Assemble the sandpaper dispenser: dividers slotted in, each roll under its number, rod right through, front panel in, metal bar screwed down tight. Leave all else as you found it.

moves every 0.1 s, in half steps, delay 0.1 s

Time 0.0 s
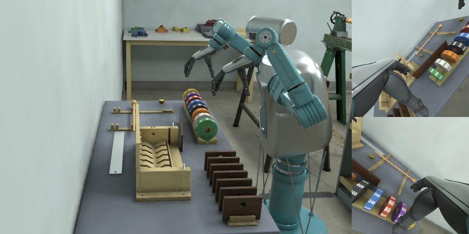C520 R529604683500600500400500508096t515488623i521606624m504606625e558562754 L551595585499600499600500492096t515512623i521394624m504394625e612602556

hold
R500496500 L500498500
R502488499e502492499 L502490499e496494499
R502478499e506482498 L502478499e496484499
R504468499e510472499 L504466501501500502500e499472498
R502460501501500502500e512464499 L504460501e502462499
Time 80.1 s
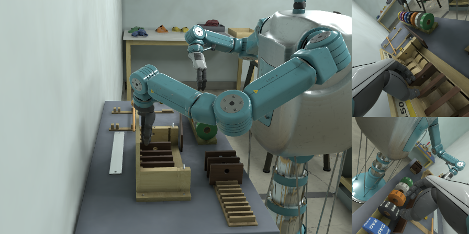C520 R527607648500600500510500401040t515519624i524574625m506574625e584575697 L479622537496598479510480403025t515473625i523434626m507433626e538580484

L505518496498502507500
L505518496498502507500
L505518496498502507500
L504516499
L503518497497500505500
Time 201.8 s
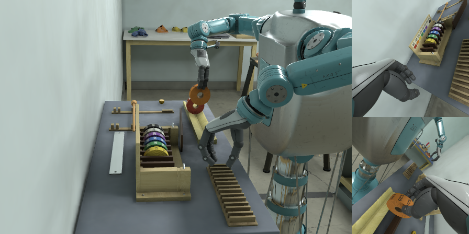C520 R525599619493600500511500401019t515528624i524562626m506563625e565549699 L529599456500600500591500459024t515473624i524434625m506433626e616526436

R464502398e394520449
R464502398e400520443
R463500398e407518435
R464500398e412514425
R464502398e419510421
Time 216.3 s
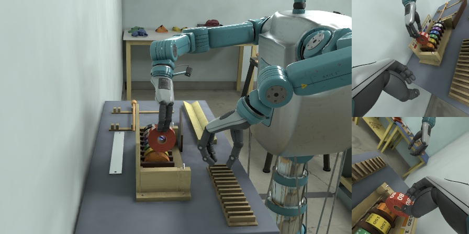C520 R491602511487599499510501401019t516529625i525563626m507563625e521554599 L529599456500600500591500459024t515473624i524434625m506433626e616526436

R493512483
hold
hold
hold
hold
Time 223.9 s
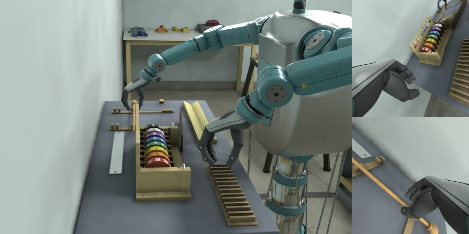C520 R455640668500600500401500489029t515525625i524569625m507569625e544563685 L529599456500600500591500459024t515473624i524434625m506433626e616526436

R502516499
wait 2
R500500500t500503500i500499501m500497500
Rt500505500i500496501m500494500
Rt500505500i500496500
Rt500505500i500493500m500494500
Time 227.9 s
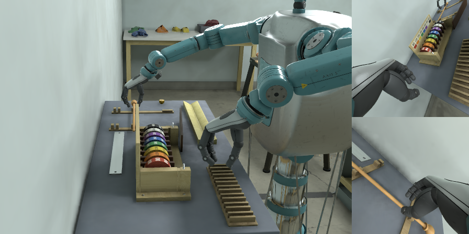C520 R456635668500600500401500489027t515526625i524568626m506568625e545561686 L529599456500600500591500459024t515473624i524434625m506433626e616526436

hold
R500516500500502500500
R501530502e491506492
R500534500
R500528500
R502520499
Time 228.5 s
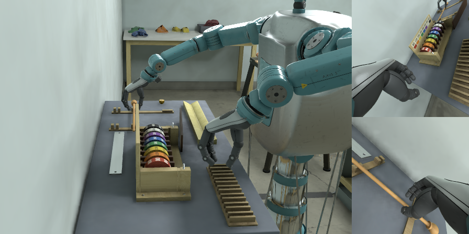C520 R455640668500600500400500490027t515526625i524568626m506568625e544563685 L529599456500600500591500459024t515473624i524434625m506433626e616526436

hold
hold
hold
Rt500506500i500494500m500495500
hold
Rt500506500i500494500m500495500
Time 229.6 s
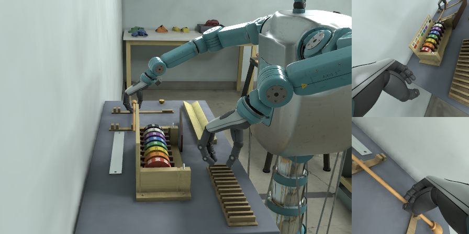C520 R456642668500600500400500490007t515535625i524556627m506557625e544563684 L529599456500600500591500459024t515473624i524434625m506433626e616526436

Rm500495500
Rt500506498i499494498m500499499
Rt501511497i499492498m500498498
Rt501514497i498491498m500497498
Rt501512497m500496498
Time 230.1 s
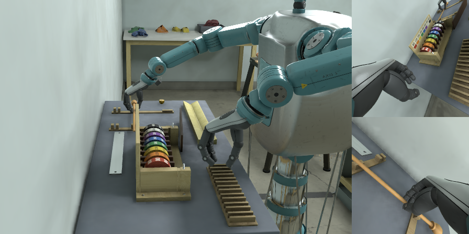C520 R456642668500600500400500490004t515536625i525555627m506556625e544563684 L529599456500600500591500459024t515473624i524434625m506433626e616526436

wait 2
Rt501508498i499493498m500497499
Rt500503499i500498499m500499499
Rt500499500i500501500m500501500
Rt500499500i499502500m500502500
Rt500498500i499502500m500502500
Rt500498500i499502500m500503500
Rt500494500i500507500m500505500
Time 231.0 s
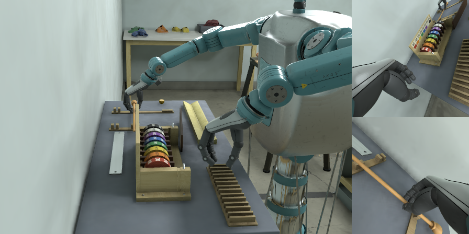C520 R456642668500600500400500490010t515534625i524558627m507559625e544563684 L529599456500600500591500459024t515473624i524434625m506433626e616526436

Rt500491500i500513499m500510500
Rt500493500i500509499m500507500
hold
Ri500500499
hold
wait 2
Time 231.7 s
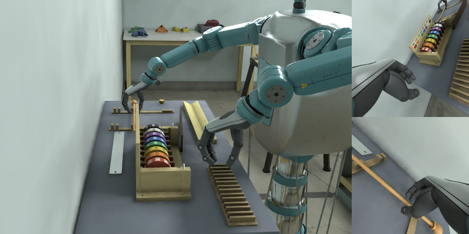C520 R456642668500600500400500490027t515526625i524567625m507567625e544563684 L529599456500600500591500459024t515473624i524434625m506433626e616526436

R500486500t500501500
R500472500
R500468500
R500474500
R500484500
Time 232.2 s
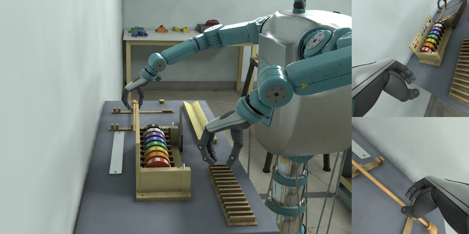C520 R456636668500600500401500490026t515527625i524567625m507567625e545561686 L529599456500600500591500459024t515473624i524434625m506433626e616526436

R500494500
hold
hold
R500516500
R500530500
R500536500
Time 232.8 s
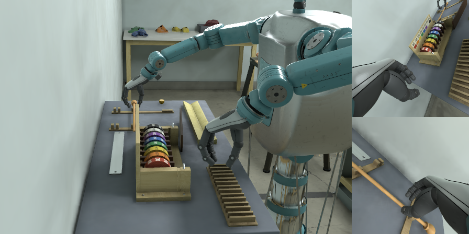C520 R456638668500600500400500490026t515527625i524567625m507567625e545562685 L529599456500600500591500459024t515473624i524434625m506433626e616526436

R500528500
R502516499
R500506500
hold
hold
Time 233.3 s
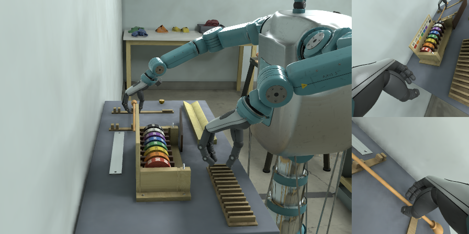C520 R456643668500600500400500490026t515527625i524567625m507567625e544564684 L529599456500600500591500459024t515473624i524434625m506433626e616526436

hold
Rt500507500i500496501m500495500
hold
Ri500495500m500495500
Rt500506500i500493500m500494500
Rt500506500i500493500m500495500
Rt500506500i500493500m500494500
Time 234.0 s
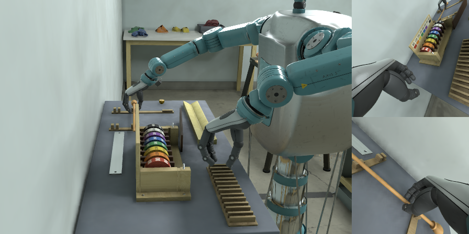C520 R456643668500600500400500490011t515535625i524561626m507560626e544564684 L529599456500600500591500459024t515473624i524434625m506433626e616526436

Rt500502499i500493499m500494499
Rt500504499i499497499m500498499
Rt501509497i499496498m499498498
Rt501514496i498496498m499497498
hold
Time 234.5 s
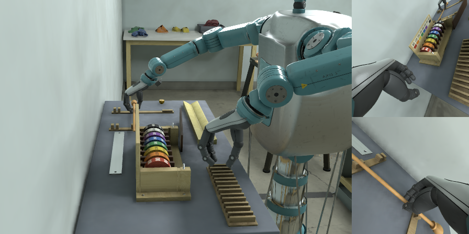C520 R456643668500600500400500490006t515536625i524557626m506557625e544564684 L529599456500600500591500459024t515473624i524434625m506433626e616526436

Rt501512496i499494498m500495498
Rt501511496
hold
hold
Rt501505499i499497499m500498499
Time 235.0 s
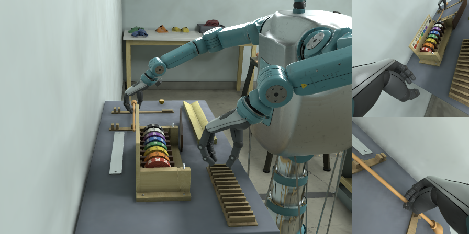C520 R456643668500600500400500490005t515537625i524557626m507557625e544564684 L529599456500600500591500459024t515473624i524434625m506433626e616526436

Rt500500501i499500500m499500500
Rt500499500i500501500m500501500
Rt500499500i500502500m500502500
Rt500499499i500503500m500503500
Rt500498500i500503500m500503500
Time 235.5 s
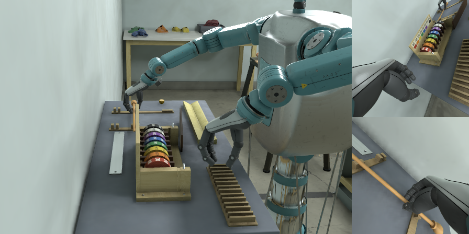C520 R456643668500600500400500490009t515535625i524559626m507559626e544564684 L529599456500600500591500459024t515473624i524434625m506433626e616526436

Rt500492500i500507500m500508500
Rt500491500i500507500
hold
hold
hold
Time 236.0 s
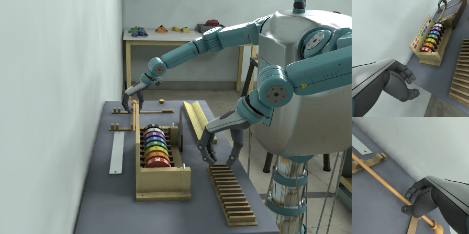C520 R456643668500600500400500490026t515526625i524567626m507567626e544564684 L529599456500600500591500459024t515473624i524434625m506433626e616526436

Rt501500500
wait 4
Rt500507500i500493500m500494500
hold
Rt500507499i500493499m500494499
Rt500506499i500492499m500494499
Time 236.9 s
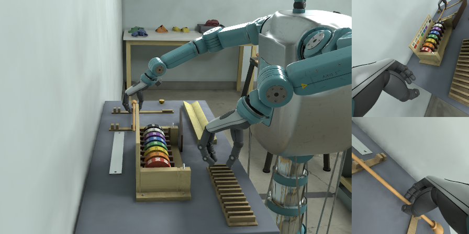C520 R456643668500600500400500490014t515532625i524561626m507562625e544564684 L529599456500600500591500459024t515473624i524434625m506433626e616526436

Rt500505500m500495500
Ri500495500m500495500
Rt500498500i499500500m500495500
Rm500497500
Rt500506498i499497499m500499499
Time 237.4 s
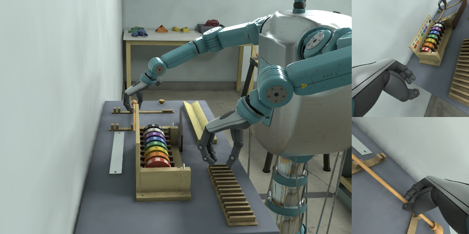C520 R456642668500600500400500490008t515533625i524557626m507556626e544564684 L529599456500600500591500459024t515473624i524434625m506433626e616526436

Rt500511497i499494498m499497498
Rt501512497i499494498m499496497
hold
hold
hold
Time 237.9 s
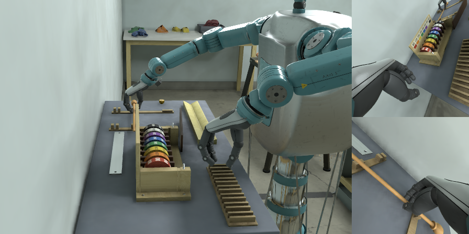C520 R456643668500600500400500490005t515536624i524556625m506556625e544564684 L529599456500600500591500459024t515473624i524434625m506433626e616526436

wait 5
Ri499496498
hold
hold
hold
R500482500
R500466500
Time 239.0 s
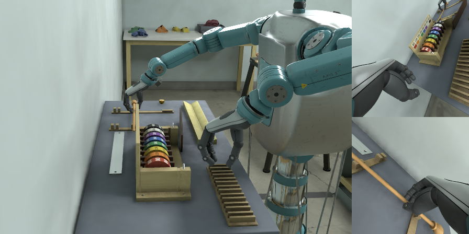C520 R456642668500600500401500490005t515536624i524556625m506557625e544563685 L529599456500600500591500459024t515473624i524434625m506433626e616526436

R504454499
R510454493
R531466479
R554486462
R566498454
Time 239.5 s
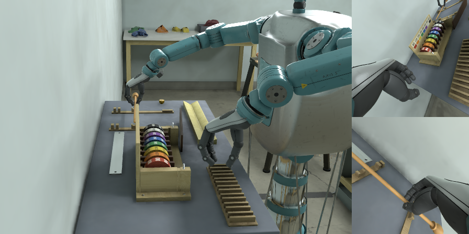C520 R460632665500600500400500490005t515536624i524557625m506557625e550559690 L529599456500600500591500459024t515473624i524434625m506433626e616526436

R565504452
R554504449
R540504449e505494505
R523502456e496496499
R510500464
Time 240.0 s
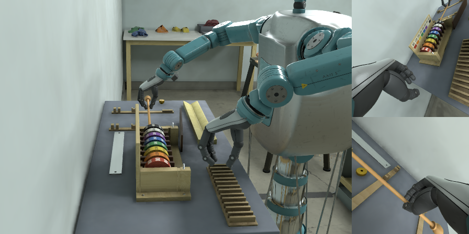C520 R474633652500600500400500490005t515536624i524557625m506557625e555558693 L529599456500600500591500459024t515473624i524434625m506433626e616526436

R505502480
R500500494
hold
hold
R500502492500498500500
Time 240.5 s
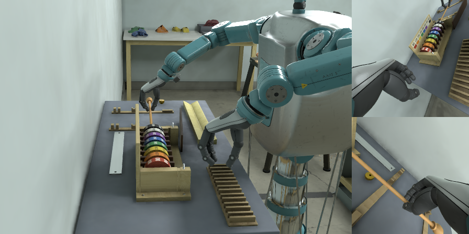C520 R475633649500600500400500490005t515536624i524557625m506557625e554558693 L529599456500600500591500459024t515473624i524434625m506433626e616526436

R502504485
R503502482502498499500
R502500485
R501500487
R501500487
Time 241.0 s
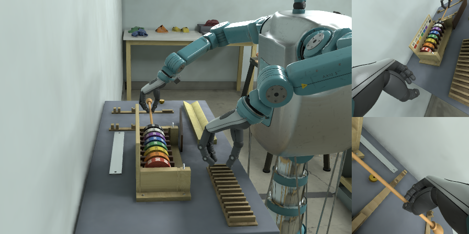C520 R475633645500600501401500489005t515536624i524557625m506557625e552559692 L529599456500600500591500459024t515473624i524434625m506433626e616526436

R501500487
R501500489
R500500494
hold
hold
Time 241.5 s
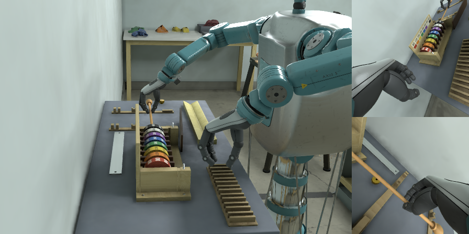C520 R476633643500600501401500489005t515536624i524557625m506557625e551560691 L529599456500600500591500459024t515473624i524434625m506433626e616526436

hold
R502500491
R503500480
R502500472
R503500468498500501500
R504500463
R505500461500500500500
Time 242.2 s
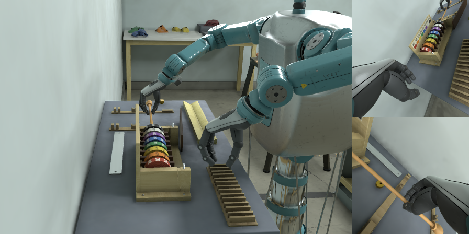C520 R476633637500600500401500489005t515536624i524557625m506557625e549562689 L529599456500600500591500459024t515473624i524434625m506433626e616526436

R505500459
R503500460
R503500460
R505500459
R505500459
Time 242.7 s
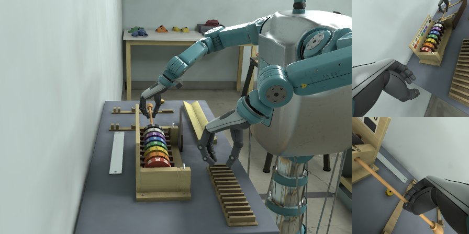C520 R477633626500600500401500489005t515536624i524557625m506557625e544565684 L529599456500600500591500459024t515473624i524434625m506433626e616526436

R503500460
R505500459
R505500459e479504479
R503500460
R503500460
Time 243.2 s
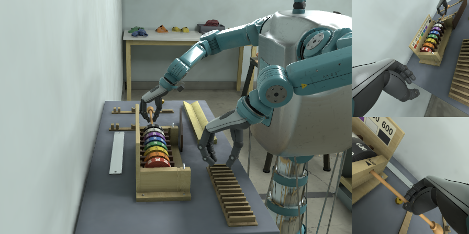C520 R479633615500600500401500489005t515536624i524557625m506557625e539567679 L529599456500600500591500459024t515473624i524434625m506433626e616526436

R505500459
R505500459
R505500459
R503500460
R503500460
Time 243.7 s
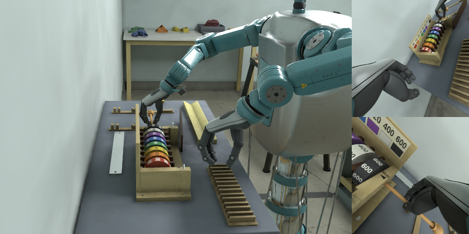C520 R480633604500600500401500489005t515536624i524557625m506557625e534570672 L529599456500600500591500459024t515473624i524434625m506433626e616526436

R504500462
R504500463e482502474
R503500468
hold
R501498496
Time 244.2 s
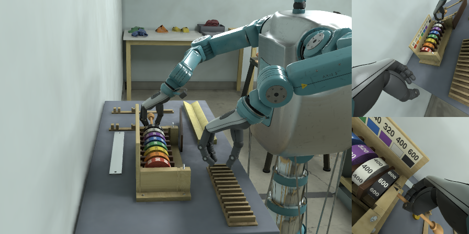C520 R481634595500600500401500489005t515536624i524557625m506557625e530571666 L529599456500600500591500459024t515473624i524434625m506433626e616526436

hold
hold
hold
Rt501505499i500498499m500498499
R500500500t500501500i500499500m500499500
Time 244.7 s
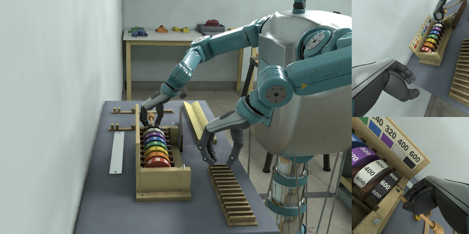C520 R481633595500600500401500489006t515536624i524557625m506557625e530571666 L529599456500600500591500459024t515473624i524434625m506433626e616526436

Rt500499500i500501500m500501500
Rt500499500i500502500m500502500
Rt500498500i500503500m500503500
Rt500497500i500503500m500503500
Rt500492500i500508500m500508500
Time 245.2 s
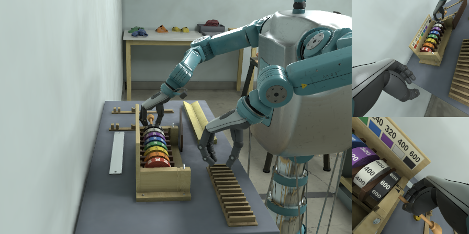C520 R481633595500600500401500489012t515533625i524560625m506560625e530571666 L529599456500600500591500459024t515473624i524434625m506433626e616526436

Rt500487500i500513500m500513500
Rt500488500i500513500m500513500
hold
hold
hold
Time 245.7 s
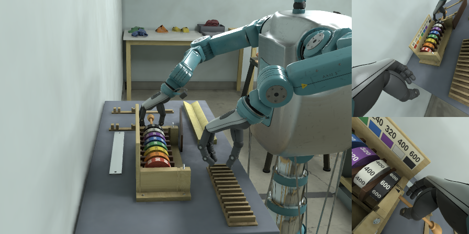C520 R481633595500600500401500489039t515520625i524574625m506574625e530571666 L529599456500600500591500459024t515473624i524434625m506433626e616526436

hold
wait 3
R499502517
R495502535
R493502556
R493502571
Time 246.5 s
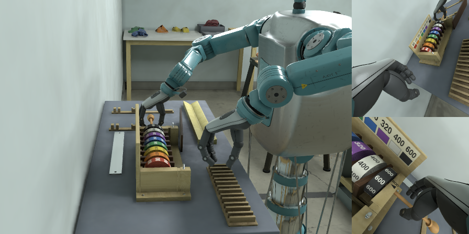C520 R480634601500600500401500489040t515520625i524574625m506574625e533570670 L529599456500600500591500459024t515473624i524434625m506433626e616526436

R493502579
R492502579500502500500
R491502577e533476543
R492502573
R494500558
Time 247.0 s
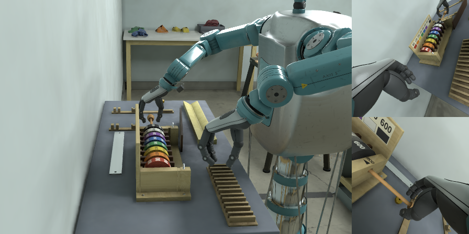C520 R478634622500600500401500489040t515520625i524574625m506574625e542565683 L529599456500600500591500459024t515473624i524434625m506433626e616526436

R496502538
R497500520
hold
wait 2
Rt500507500i500495500m500495500
hold
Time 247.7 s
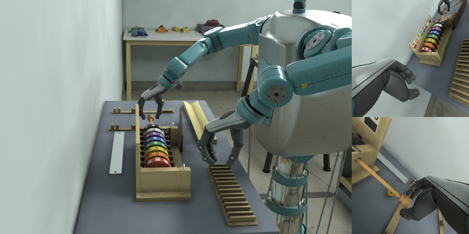C520 R477634627500600500401500489040t515520625i524574625m506574625e545564685 L529599456500600500591500459024t515473624i524434625m506433626e616526436

Rt500507500m500495500
Rt500506500i500495500m500495500
Rt500505500i500495500m500495500
Rt500500499i500495500m500495500
Rt500499499i499500500m500495500
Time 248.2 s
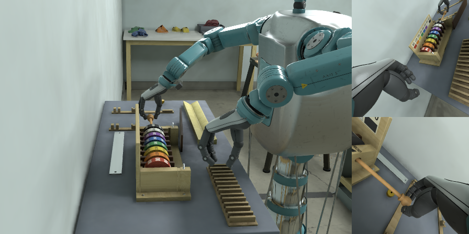C520 R477634627500600500401500489024t515527625i524567626m506566625e545564685 L529599456500600500591500459024t515473624i524434625m506433626e616526436

Rt500506499i499498500m500499500
Rt501515497i499496499m500498499
Rt502521495i499492498m500495497
Rt502515496i499493498m500495497
Ri499492498
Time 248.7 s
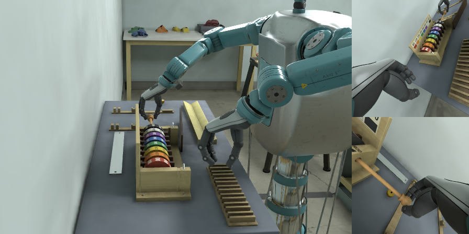C520 R477634627500600500401500489022t515529624i524567626m506565625e545564685 L529599456500600500591500459024t515473624i524434625m506433626e616526436

hold
hold
R501500483
R503500466
R504500455t502514496m500494498
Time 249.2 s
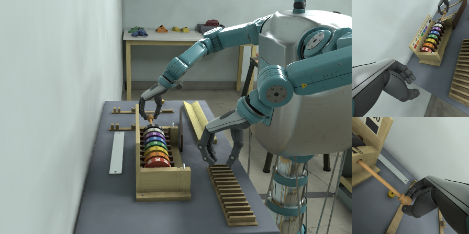C520 R477634624500600500401500490022t514529624i523567626m506565625e543565684 L529599456500600500591500459024t515473624i524434625m506433626e616526436

R505500453t502516495
R505500453t502518495i499491498m500493498
R503500453t502519494i499490497
R503500453m499492497e475506472
R505498453t503519494
